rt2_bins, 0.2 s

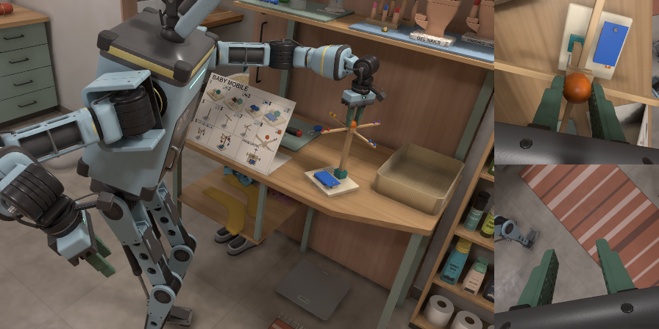R 116 -609 286, 39 25 -89, 55 -83 1, 42. L 633 267 253, 0 0 -100, -80 -60 1, 28. Base. Camera 436 -1163 900, -10 84 -53, 98 17 8

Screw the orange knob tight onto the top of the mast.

0 128 128 128 128 128 128 157 128 128 127 128 128 124 255 128 128 128
